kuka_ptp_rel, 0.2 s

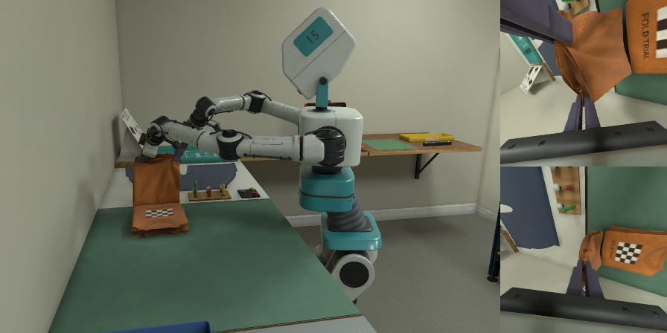R joints 106 12 -98 76 -107 86 50, 634 -76 1026, 53 -18 -83, -16 94 -31, 8. L joints 88 -1 -70 29 91 -49 -144, 772 -54 1023, 54 -58 -61, -2 72 -70, 6. Torso joints 327. Base. Camera 131 1521 1416, 12 -96 -25, -99 -13 1

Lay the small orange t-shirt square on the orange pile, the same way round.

R: PTP_REL {A1 -0.50, A2 0.23, A3 -0.28, A4 0.51, A5 -0.45, A6 -0.39, A7 0.49}
R: GRIP(7.2)
L: PTP_REL {A1 -0.75, A2 -0.48, A3 0.80, A4 -1.17, A5 0.59, A6 0.49, A7 -2.14}
L: GRIP(4.1)
